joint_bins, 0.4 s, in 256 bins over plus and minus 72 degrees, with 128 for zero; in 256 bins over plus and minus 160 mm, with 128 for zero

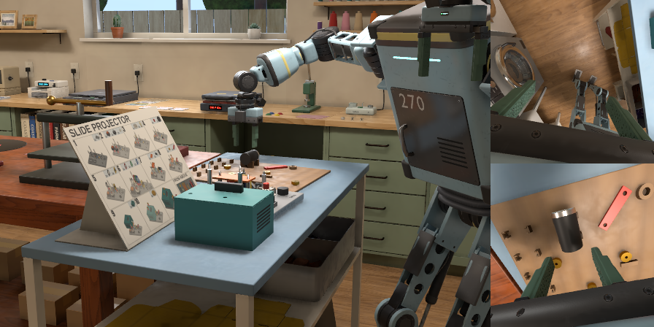R joints 71 101 -76 92 97 -66 -47, 298 -657 895, 0 1 -100, -60 80 1, 59. L joints 143 68 -86 123 -59 111 -110, 333 313 1198, 0 0 -100, 15 -99 0, 110. Torso joints 459. Base. Camera 1175 1206 1282, -42 -88 -22, -90 43 0

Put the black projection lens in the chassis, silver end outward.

124 125 122 124 128 138 127 136 128 128 128 128 128 128 128 255 128 128 128 128
